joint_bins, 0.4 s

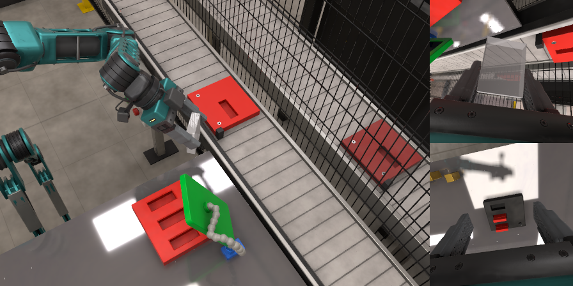R joints 109 10 -84 78 -74 103 -110, 451 3 206, 0 0 -100, 0 100 0, 94. L joints -19 59 42 133 -144 100 -127, 353 523 114, 49 52 -70, -73 68 0, 61. Torso joints 139. Camera 829 249 872, -46 32 -83, 53 85 3

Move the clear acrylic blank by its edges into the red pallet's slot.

128 128 128 128 128 128 128 255 100 143 148 113 121 140 166 127 127
